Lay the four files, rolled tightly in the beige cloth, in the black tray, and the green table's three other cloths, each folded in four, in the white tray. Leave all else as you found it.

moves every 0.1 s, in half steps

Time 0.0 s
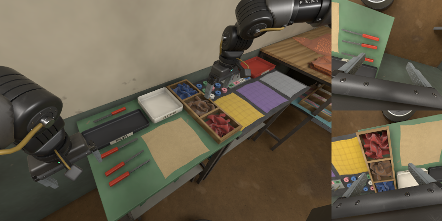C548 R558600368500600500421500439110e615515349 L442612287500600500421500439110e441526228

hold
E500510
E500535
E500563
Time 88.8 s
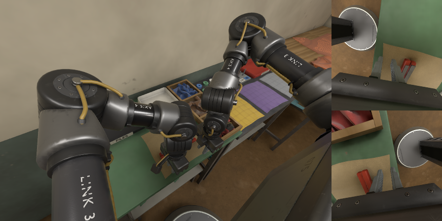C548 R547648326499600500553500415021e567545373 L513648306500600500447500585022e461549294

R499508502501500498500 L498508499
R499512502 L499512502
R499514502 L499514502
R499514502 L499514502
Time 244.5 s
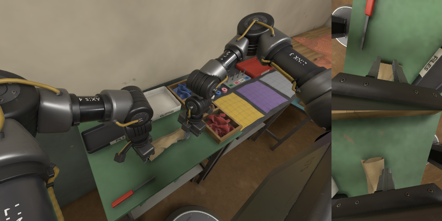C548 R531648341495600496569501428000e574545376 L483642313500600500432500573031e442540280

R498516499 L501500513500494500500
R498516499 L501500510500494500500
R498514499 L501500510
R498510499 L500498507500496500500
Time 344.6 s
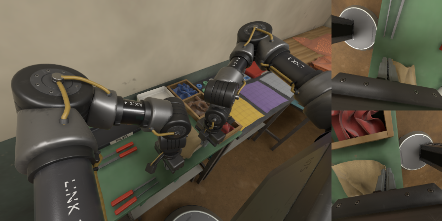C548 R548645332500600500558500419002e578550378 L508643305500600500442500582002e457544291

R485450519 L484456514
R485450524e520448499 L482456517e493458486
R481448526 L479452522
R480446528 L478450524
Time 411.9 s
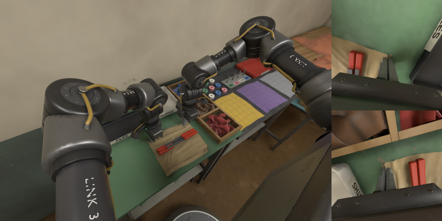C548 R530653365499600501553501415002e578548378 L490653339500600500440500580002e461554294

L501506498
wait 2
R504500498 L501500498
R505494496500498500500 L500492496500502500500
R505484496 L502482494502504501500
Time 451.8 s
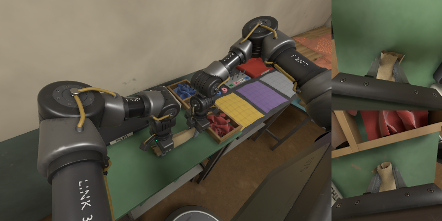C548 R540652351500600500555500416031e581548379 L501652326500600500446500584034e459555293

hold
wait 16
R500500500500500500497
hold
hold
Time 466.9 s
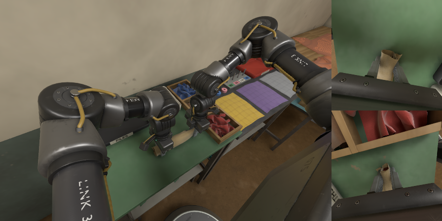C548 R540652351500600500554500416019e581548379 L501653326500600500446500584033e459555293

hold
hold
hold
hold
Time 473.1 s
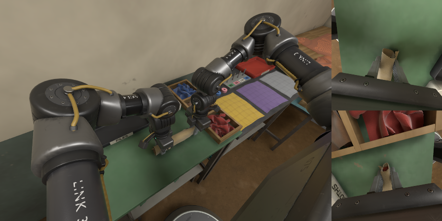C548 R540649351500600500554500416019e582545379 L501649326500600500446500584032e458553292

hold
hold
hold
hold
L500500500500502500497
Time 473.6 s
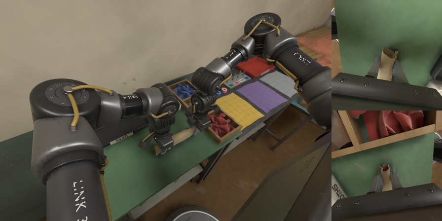C548 R540649351500600500554500416019e582545379 L501649326500600500447500585033e458553292

hold
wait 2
L501498498
hold
hold
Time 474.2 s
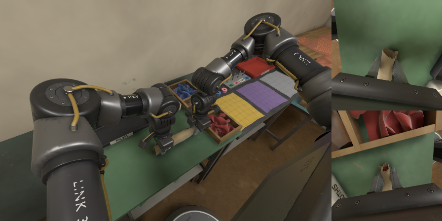C548 R540649351500600500554500416019e582545379 L501649326500600500447500585032e458553292

hold
R500498500
R500496500 L501498498
R500494500 L500494500
R500492500 L500492500500500500500
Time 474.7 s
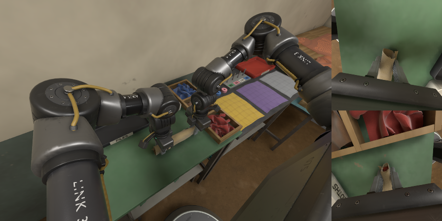C548 R540649351500600500554500416019e582545379 L501649326500600500447500585033e458553292

R500492500 L500492500
R500490500 L500490500
R498488499 L500490500
R498488499 L500490500
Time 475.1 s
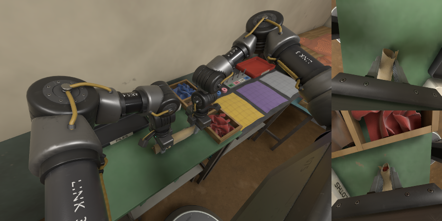C548 R540647351500600500554500416019e582543378 L501647327500600500447500585032e458551292

R500490500 L501490498
R500490500 L500488500498500499500
R500492500 L500490500
R500492500 L500492500500500500500
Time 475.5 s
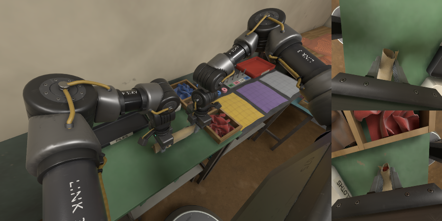C548 R540645351500600500554500416019e582542378 L501645327500600500446501584032e458550292

R500494500 L500494500
R500496500
hold
R500498500
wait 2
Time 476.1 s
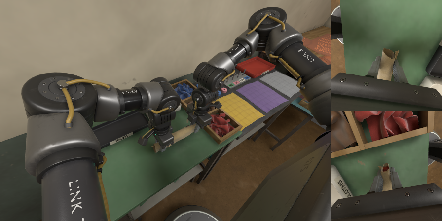C548 R540644351500600500554500416019e583541378 L501644327500600500446500584032e458549292

hold
hold
hold
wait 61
R493494500e497490498 L496494500500500500500
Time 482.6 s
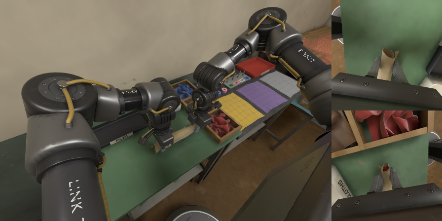C548 R540644351500600500554500416019e583541378 L501644327500600500446500584032e458550292

R487490501497500501500e493486496 L488488500
R477484502e490484494 L477482502
R472482503e484488492 L470482502
R467482503 L466484502
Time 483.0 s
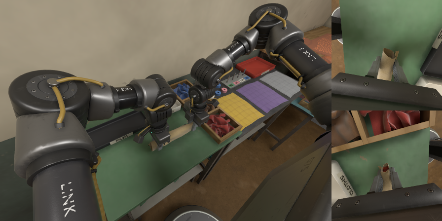C548 R537642351500600499554499416019e580539377 L497642327500600500446500584032e455547290

R462486504 L463486502
R460492503 L461490501
R457494501 L458494502e479490484
R452496500 L452496500e479486482
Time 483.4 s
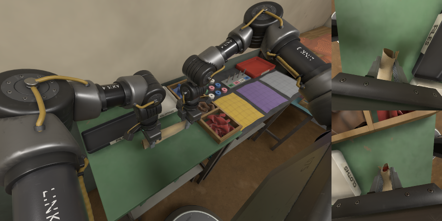C548 R529639352500600499554499416019e575538375 L489639328500600500446500584032e450545287

R448496500 L448498500502500501500e475490479
R444496498 L444496498
R440496497502500501500 L443496497
R439498499 L443498497500500500500
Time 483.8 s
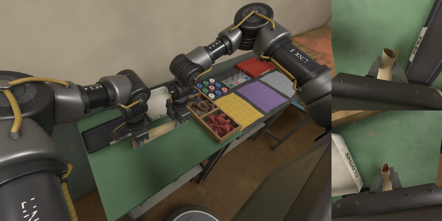C548 R516639352500600499554499416019e565538371 L477639328500600500446500584032e445543282

R441498500 L442498498
R442500501 L441498500
R444500502 L442498501500500500500
R447498504 L447498502
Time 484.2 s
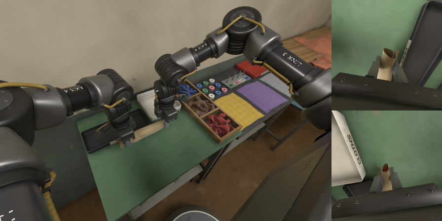C548 R503639352500600499554499416019e556540366 L464638328500600500445500584032e439543278

R451498507e462498474 L452500505
R452498508502498501500 L454500506
R453498510 L454500509500498500500
R451500514 L453500510
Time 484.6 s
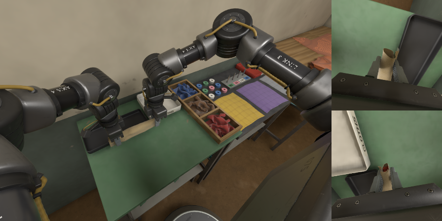C548 R493638354500600500555500417019e548540360 L454638329500600500445500583032e437544276

R450500515 L452500512
R451502514499500502500 L452500512
R453500515 L453500515
R454500516502498501500 L455500514
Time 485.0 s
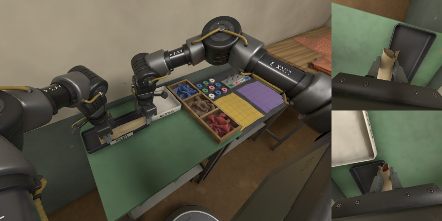C548 R482639357500600499556499417019e540544354 L444639332501600500444500583032e437545276

R457502515 L458500514
R461502513 L463502510500498500500
R466502512 L467502510
R472502511 L473502509
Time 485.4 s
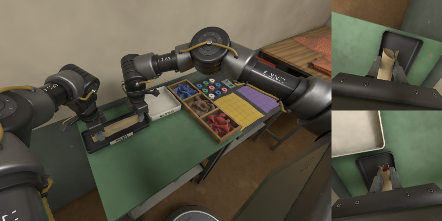C548 R474639360500600500556500417019e532548346 L435639335501600500443500582032e439546278

R481504507500500500500 L482502505
R488506504e484526480 L491506504
R494508501e492522490 L494508501
R497514501e495516497 L497514501
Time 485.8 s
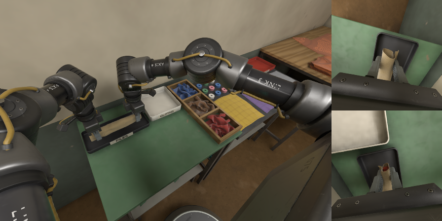C548 R471641361500600499556499417019e528552342 L433641336501600500443500582032e439548279

R499520502e498512496 L500520500
R500520500e498516496 L500520500
R500514500e499514497 L500514500
R500508500e500506500
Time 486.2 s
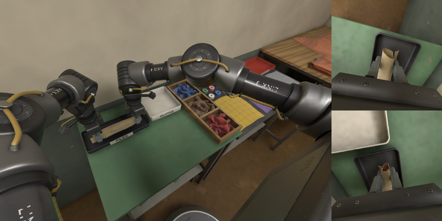C548 R471645361500600499556500417019e528556341 L432645336500600500443500582032e440551279

L501502498
hold
hold
hold
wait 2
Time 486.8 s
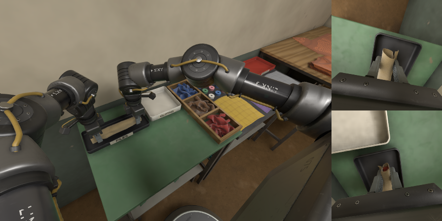C548 R471645361500600500556500417019e528556341 L432645336500600500443500582032e440551279

hold
hold
R500498500
hold
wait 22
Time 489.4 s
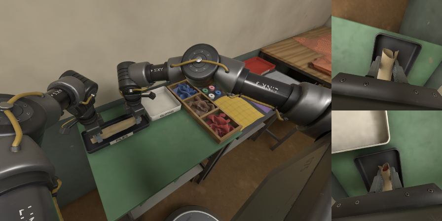C548 R471645361500600500557500418019e528555341 L432645336500600500443500582032e440551279

R500500500 L500498500499500502500
R500502500499500502500 L500500500
R500506500498500503500 L503502499498500503500
R502508501498500503500 L503502499497500505500
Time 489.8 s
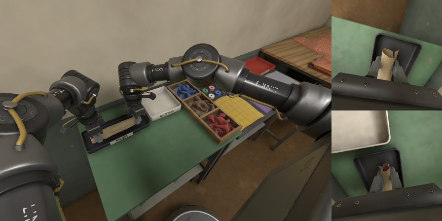C548 R471646361499600499557500418019e528556342 L432645336498600499443500582032e440551280

R503510499498500503500 L503502499
R501510498497500505500 L501504498498502503500
R500510500 L501504498498502503500
R500508500 L500502500
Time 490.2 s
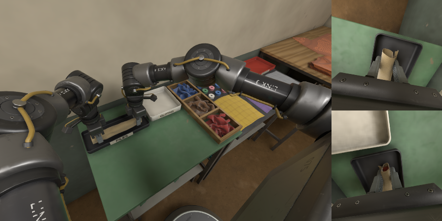C548 R471648361496600497557500418019e530557344 L433646336496600497443500582032e442552281

R499504502 L499502502
R498502503 L498502503500500500497
R496502507 L496502507
R495502508 L496502510
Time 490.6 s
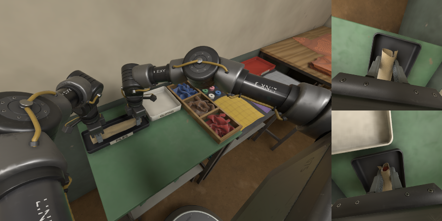C548 R470649362496600497557500418019e529558343 L432647337496600497443500582032e443553282

R495502508500500500497 L496502510
R495502508 L497502508
R495502508 L496500507
R495502508 L495500508
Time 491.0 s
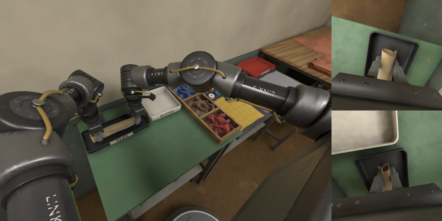C548 R469649364496600497557499418019e528560341 L431647339496600497443500582032e445554284

R494502510 L495500508
R494500510 L495500508500502500497
R494500510 L495500508
R494500510 L494500510
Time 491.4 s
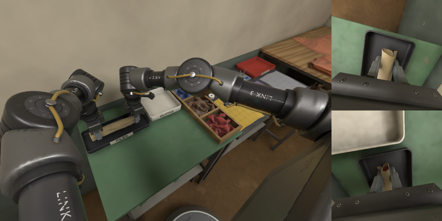C548 R468650366496600497557499418019e526563338 L429647341496600497443500582032e448555286

R495500508 L495500508
R496500507 L496500507
R496500507 L497500505
R496500507 L497500505
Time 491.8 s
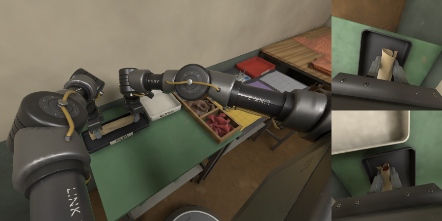C548 R467650368496600497557499418019e525565335 L428648342496600497443500582032e450557288

R497500505 L498500503
Re501496503 L499500502
R499500502
R501500503500502500497
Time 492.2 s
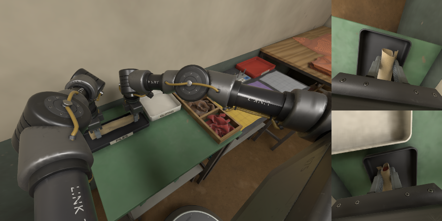C548 R467650368497600497557499418019e524566335 L428648343496600497443500583032e451558289

hold
L500498500
hold
hold
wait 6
